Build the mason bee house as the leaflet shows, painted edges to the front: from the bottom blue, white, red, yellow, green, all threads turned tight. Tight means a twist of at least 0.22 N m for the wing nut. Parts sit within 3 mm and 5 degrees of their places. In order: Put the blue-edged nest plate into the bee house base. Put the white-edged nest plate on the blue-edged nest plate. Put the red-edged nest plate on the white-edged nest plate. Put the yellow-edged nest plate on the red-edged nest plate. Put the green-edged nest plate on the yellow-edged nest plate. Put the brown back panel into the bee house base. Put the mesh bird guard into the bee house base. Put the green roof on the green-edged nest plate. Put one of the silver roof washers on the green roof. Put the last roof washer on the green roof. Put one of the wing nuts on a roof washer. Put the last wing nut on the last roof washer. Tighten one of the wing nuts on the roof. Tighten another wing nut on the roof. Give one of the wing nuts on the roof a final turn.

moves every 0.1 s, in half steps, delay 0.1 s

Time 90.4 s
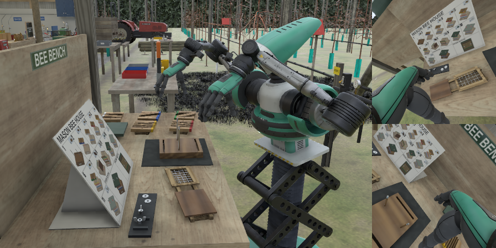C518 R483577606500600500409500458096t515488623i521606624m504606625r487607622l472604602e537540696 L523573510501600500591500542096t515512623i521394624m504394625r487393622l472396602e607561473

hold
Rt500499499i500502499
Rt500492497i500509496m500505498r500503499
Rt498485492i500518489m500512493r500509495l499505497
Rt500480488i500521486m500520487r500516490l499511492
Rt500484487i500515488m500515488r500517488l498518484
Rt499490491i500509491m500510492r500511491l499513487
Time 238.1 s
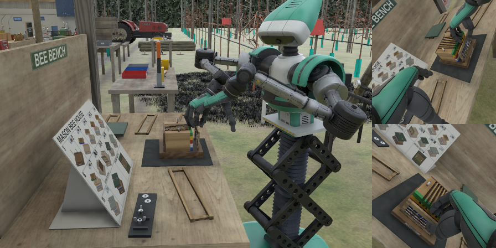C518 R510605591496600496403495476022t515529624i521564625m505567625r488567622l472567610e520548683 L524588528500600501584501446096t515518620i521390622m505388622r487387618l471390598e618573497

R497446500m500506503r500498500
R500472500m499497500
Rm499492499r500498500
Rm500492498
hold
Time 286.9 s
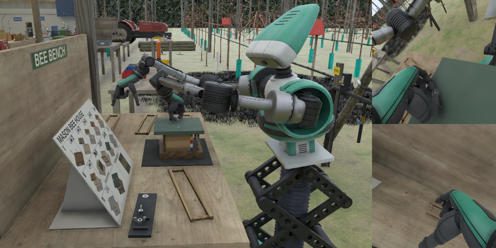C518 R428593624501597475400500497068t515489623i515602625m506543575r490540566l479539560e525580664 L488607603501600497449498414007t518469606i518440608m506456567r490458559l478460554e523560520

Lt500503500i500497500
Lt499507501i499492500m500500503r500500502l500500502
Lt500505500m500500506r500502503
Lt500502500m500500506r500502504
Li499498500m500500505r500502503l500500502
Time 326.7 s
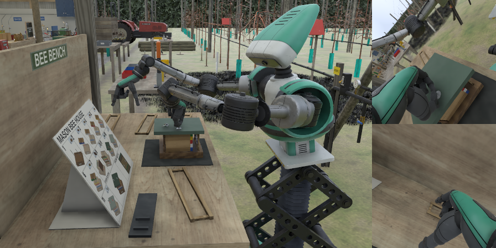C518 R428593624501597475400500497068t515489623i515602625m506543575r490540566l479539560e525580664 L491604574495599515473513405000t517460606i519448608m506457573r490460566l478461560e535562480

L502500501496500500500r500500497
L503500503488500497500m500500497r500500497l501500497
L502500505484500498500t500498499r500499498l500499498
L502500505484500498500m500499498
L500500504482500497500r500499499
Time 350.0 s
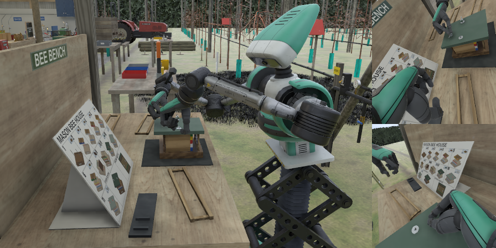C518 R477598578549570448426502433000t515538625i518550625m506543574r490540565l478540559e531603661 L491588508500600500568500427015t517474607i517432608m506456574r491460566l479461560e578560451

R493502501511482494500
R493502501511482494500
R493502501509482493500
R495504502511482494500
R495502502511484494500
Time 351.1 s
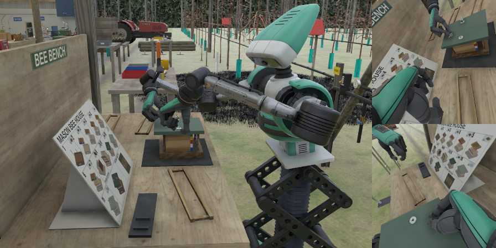C518 R475599580565570471444518419000t515538625i518550625m506543574r490540565l478540559e524595651 L491588508500600500568500427015t517474607i517432608m506456574r491460566l479461560e578560451

R499502502500506500500
R501504507500520500500
R502504510500522500500
R502504505
hold
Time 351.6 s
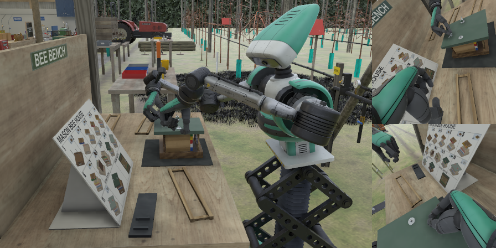C518 R475600581561570464435518426000t515538625i518550625m506543574r490540565l478540559e526598656 L491588508500600500568500427015t517474607i517432608m506456574r491460566l479461560e578560451

hold
R501502498
R503502499
R504502500
R504500500i500502500m500500499
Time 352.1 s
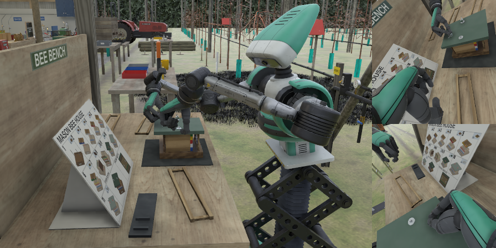C518 R476600581561570464436518426000t515539625i518549625m506543574r490540565l478540559e526598656 L491588508500600500568500427015t517474607i517432608m506456574r491460566l479461560e578560451

R504502500t500506498i500496498m500500498r500500499l501500499
R505502498m500500497r500500498l501500498
R505502498m500500497r500500497
Rt501507498l500500498
R503502499t502508498m500500498r499501498l500500498
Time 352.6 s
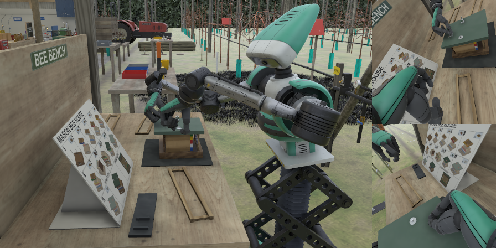C518 R477601580561570464436518426000t513538625i518546624m506544570r491540562l479540557e527599656 L491588508500600500568500427015t517474607i517432608m506456574r491460566l479461560e578560451

R505502498t502509498i500497499
R505502498t502510498m500500498r500501498
Rt503511497i501495498r500501498l500501498
Rt503511497i501493497m500501498r500501498
Rt503511497m500501498r500501498l500501498
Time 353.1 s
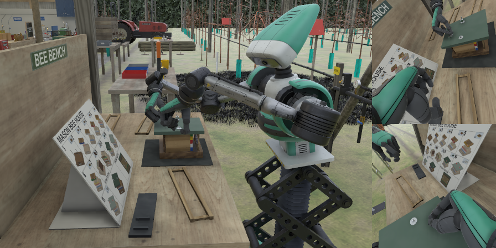C518 R477601580561570464435518426000t513538625i518547624m506544567r490542560l478541554e527599656 L491588508500600500568500427015t517474607i517432608m506456574r491460566l479461560e578560451

Rm500501498
R503502499m500500498
R505502498r500500499l500500499
R508502497
R507502499
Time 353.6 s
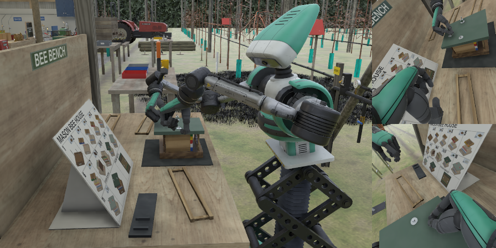C518 R478600580561570464435518426000t513537625i518546624m506544565r490542558l478541552e527599657 L491588508500600500568500427015t517474607i517432608m506456574r491460566l479461560e578560451

R507502499
R507502499
R507502499
R505502498
R505502498
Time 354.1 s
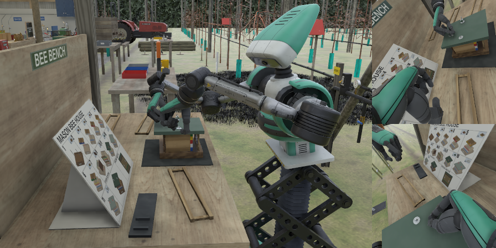C518 R479600579561570464435518426000t513537625i518546624m506544565r490542558l478541552e528600657 L491588508500600500568500427015t517474607i517432608m506456574r491460566l479461560e578560451

R505502498
R507502499
R507502499
R505502498t502510497i500498499
R505500498t503511497i500497499m500500501r500500501l501500501
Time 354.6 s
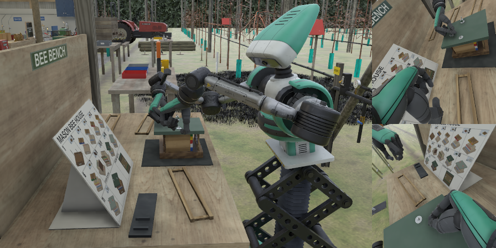C518 R481601579561570464436518426000t512538625i518544623m506544565r490542558l478541552e528601658 L491588508500600500568500427015t517474607i517432608m506456574r491460566l479461560e578560451

R508500497i501497499
R508498497t503505499i499506502m500500502
R507498499m500499504r500499503l500499503
R507496499i499503501m500499506r500499505l500499504e501496509
R510494498t504505499i500499500r500499505l500499504
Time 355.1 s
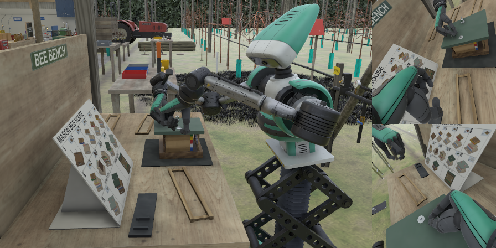C518 R483601578561570464435518426000t512539625i517550625m506543569r490541561l479540556e529601659 L491588508500600500568500427015t517474607i517432608m506456574r491460566l479461560e577560451

R510490496t504508498i501497499m500500503
R508488497t504509497i501494498m500501500r499500500l501500500
Rt503510497i501493498m500500497r500500497l500501498
R502498501r500500497l501500498
Rt503505499i500498499m500500497r500500497l500500498
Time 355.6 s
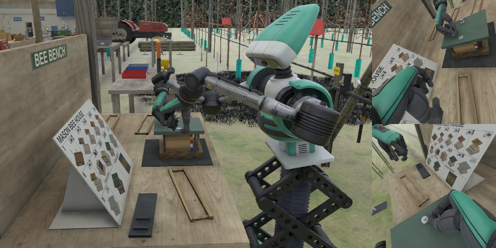C518 R485599577561570464436518426000t512540625i517549625m506544569r490541562l479540556e529600659 L491588508500600500568500427015t517474607i517432608m506456574r491460566l479461560e577561451

Rt503502500i499502501m500500501r500500501l500500501
Rm500500503r500500503l500500502
Ri500503501m500500504r500500504l500499503
Rm500500503
Rt502505499i500499500m500500502l500500502
Rt502505498i500497499l501500500
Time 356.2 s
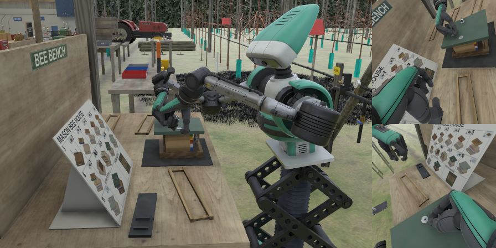C518 R485599577561570464436518426000t513540625i517551625m506543573r490541565l479539559e529600659 L491588508500600500568500427015t517474607i517432608m506456574r491460566l479461560e577561451

Rt502506498m500500499r500500499
Ri501496499m500500498r500500498l500500498
Rm500500497l500500498 Lt500499500i500501500
R500486500t502502499i501500500m500500499 L497484529500492500500t500498499r500500499l500500499
R500468500t502492500i499510501m500500501r500500501l500500501 L490464570500480500500t500499500l500501500
R502450516501498507500t502483500i498520501m500500503r500500502 L487464603500474500500
R504438538503494514500t502482500i498521500m500500503l500500502 L486482618500472500500e442450534
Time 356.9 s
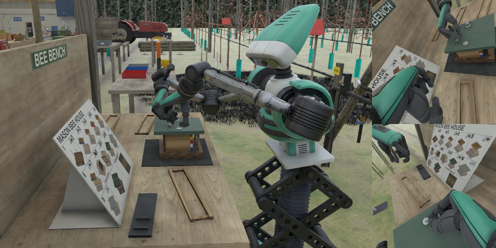C518 R485593578560572464436517425002t514533625i517558627m506543572r490540564l478539558e528598659 L489583521500600500576500435013t517473606i517433608m506456574r491460566l479461560e571555454

R505446567504488526500t500488500i498515499r500500502l500500502 L485496624500474500500e435444547
R507464592506482537500i499506499 L485500624500476500500e431446556
R508478605508480542500t500499500 L485500624502476501500l500499500e431446567
R507480607511478541500l501500500 L484498626502474501500e432444580
R509482608514478540500 L485502624502474501500e434450590
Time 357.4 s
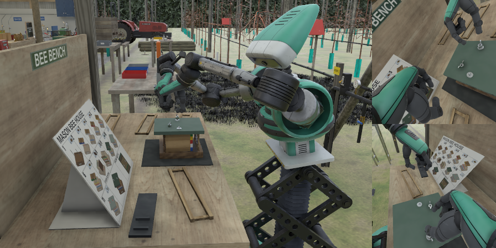C518 R485584603538590478445503417021t515522625i515572626m506543574r490540566l478539560e533592672 L485583554501600500589499455013t517473607i517433608m506456574r491460566l479461560e552540471

R509482608515478541500 L485508619502474501500e438456602
R508482605516478539500 L487530603500474500500e449468596
R508482601517480537500 L490558576500472500500
R508486584516482530500 L495570543502476501500
R506488563514486523500 L498562516501484503500
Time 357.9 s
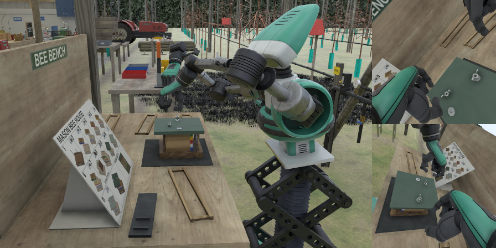C518 R486580631506600496461498408021t515522625i515572626m506543574r490540566l479539559e544588685 L482593578501600500597499477013t517473607i517433608m506456574r491460566l479461560e539534493

R502494536509492515500 L499540502501492503500
L501514498502496501500
hold
R500498500
hold
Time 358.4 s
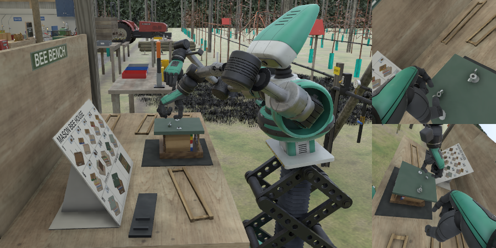C518 R486579636500600500465500406021t515522625i515572626m506543574r490540566l479539559e546587687 L482598578500600500598500482013t517473607i517433608m506456574r491460566l479461560e538535495

L499510497
L497526497498498499500
L497534497e493506506
L496530498500498500500e495504507
L500522500
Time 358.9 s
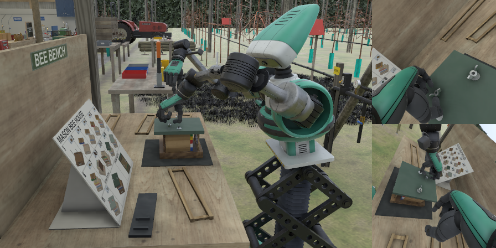C518 R486579636500600500465500406021t515522625i515572626m506543574r490540566l479539559e546587687 L481604578500600500598500483013t517473607i517433608m506456574r491460566l479461560e536537496

L502516501
L500508500
hold
hold
Lt500499500i500501500
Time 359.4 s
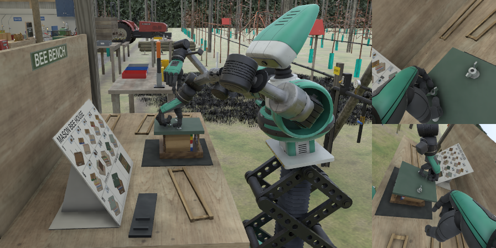C518 R486579636500600500465500406021t515522625i515572626m506543574r490540566l479539559e546587687 L481607578500600500599500483013t517473607i517433608m506456574r491460566l479461560e536537496

Lt500495500i500505500
hold
Li500505500
Li500505500
Lt500499500i500505500
Lt500498500i500505500
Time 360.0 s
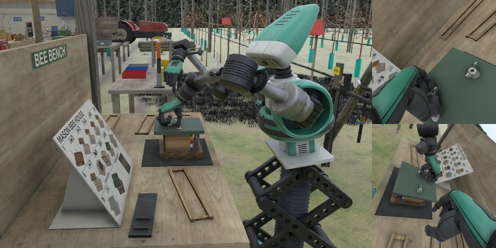C518 R486579636500600500465500406021t515522625i515572626m506543574r490540566l479539559e546587687 L481607578500600500599500483005t517468607i518439608m506456574r491460566l479461560e536538496

Lt500497500i500500499
Lt500499499i500502499
Lt501498497i501504497m500500497r499499498l500500498
Lt501497497i501506497r500500497
Lm500500497r500500497l501500497
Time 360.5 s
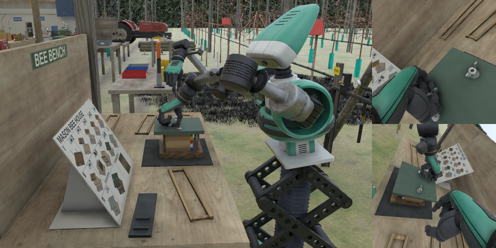C518 R486579636500600500465500406021t515522625i515572626m506543574r490540566l479539559e546587687 L481607578500600500599500483003t518467606i518442607m506456573r490460565l479460559e536538496

Lt500496498i501506498m500500497r500500497
Lm500500497r500500497l501499498
Lm500500497r500500497l500500498
Lm500500497r500500497l500500498
L500488500
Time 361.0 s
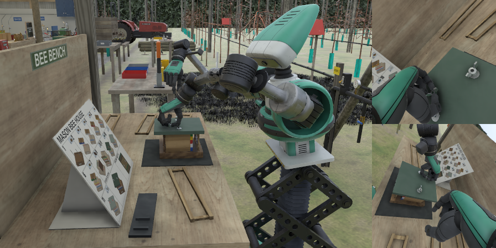C518 R486579636500600500465500406021t515522625i515572626m506543574r490540566l479539559e546587687 L481607578500600500599500483002t518466606i518442608m506456568r490460560l479460555e536538496

L500472500t500496498m500500497r500499497l500499498
L503446499500512500500
L503424499500528500500m500500497l500499498
L502408496500546500500e521494465
L503404497500558500500m500499498r499499499l500499498e518500466
